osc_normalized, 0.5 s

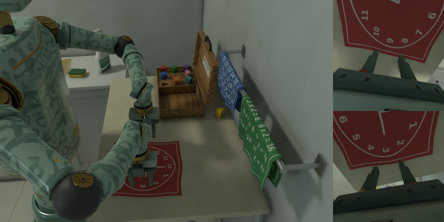R 375 -184 64, 0 1 -100, 100 -7 -1, 50. L 395 50 62, -1 0 -100, -100 8 1, 50. Base. Camera 437 -788 805, 4 80 -60, 100 -8 -4

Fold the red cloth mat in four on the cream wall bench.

[0.001, -0.001, -0.273, -0.002, 0.008, 0.002, 0.09, -0.012, 0.002, -0.251, -0.008, -0.007, 0.000, 0.10, 0.000, 0.000, 0.000]
